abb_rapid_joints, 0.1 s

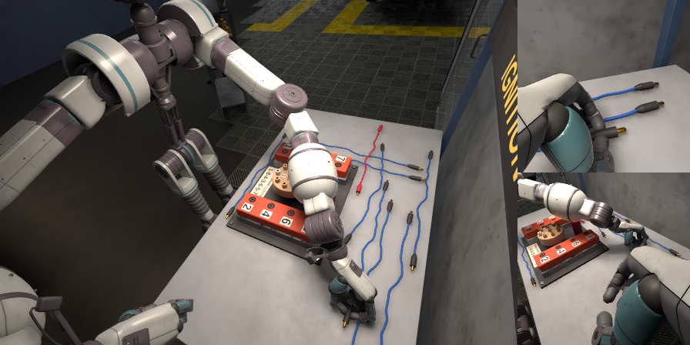R joints 18 82 -10 87 123 -87 -29, 464 -570 247, -49 34 -80, 74 64 -18, 6, tips 24 39 133, 26 77 135, 8 54 93. L joints 73 -6 -92 49 38 -36 88, 809 -332 -1, 1 -48 -88, -100 -1 -1, 0, tips 24 -44 132, 27 -73 134, 8 -54 82. Torso joints 563. Base. Camera 800 -596 807, -43 57 -70, 87 48 -14
T_ROB_R: MoveAbsJ [18.1,81.7,-10.5,86.6,123.2,-87.3,-29.3], vmax, fine, tool0;
T_ROB_R: g_MoveTo 6.0;
T_ROB_R: Set_thumb [24.4,39.4,133.4];
T_ROB_R: Set_index [26.3,77.3,135.1];
T_ROB_R: Set_middle [8.1,54.4,93.2];
T_ROB_L: MoveAbsJ [73.3,-5.6,-92.3,48.8,38.0,-35.6,87.8], vmax, fine, tool0;
T_ROB_L: g_MoveTo 0.0;
T_ROB_L: Set_thumb [24.3,-44.4,132.1];
T_ROB_L: Set_index [27.2,-72.6,134.4];
T_ROB_L: Set_middle [8.5,-53.9,81.6];
Set_torso [562.5];
Set_base [0.0,0.0,0.0];

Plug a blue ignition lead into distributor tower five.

T_ROB_R: MoveAbsJ [17.7,82.1,-10.2,86.8,123.5,-87.0,-29.3], vmax, fine, tool0;
T_ROB_R: g_MoveTo 5.8;
T_ROB_R: Set_thumb [24.3,39.3,133.4];
T_ROB_R: Set_index [26.7,77.4,135.1];
T_ROB_R: Set_middle [8.0,54.4,93.3];
T_ROB_L: MoveAbsJ [74.7,-4.1,-91.5,52.4,39.2,-38.3,86.9], vmax, fine, tool0;
T_ROB_L: Set_thumb [28.5,-72.2,114.8];
T_ROB_L: Set_index [33.0,-45.5,116.2];
T_ROB_L: Set_middle [8.4,-54.0,79.4];
Set_base [0.0,-0.1,0.0];
